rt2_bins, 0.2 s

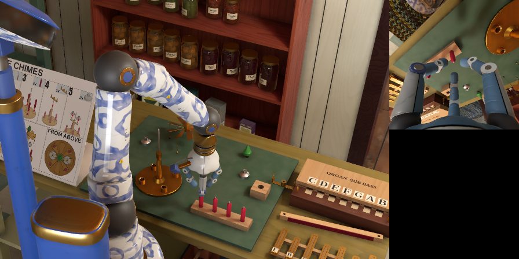R 362 -156 109, 12 3 -99, 97 21 12, 28, tips 0 -22 147, 19 11 146, -19 11 146. Base. Camera -922 -375 1246, 80 15 -59, 21 -98 4

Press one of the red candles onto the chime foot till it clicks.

0 128 128 127 128 128 128 206 128 129 128 128 128 128 128 128 128 128 128 128
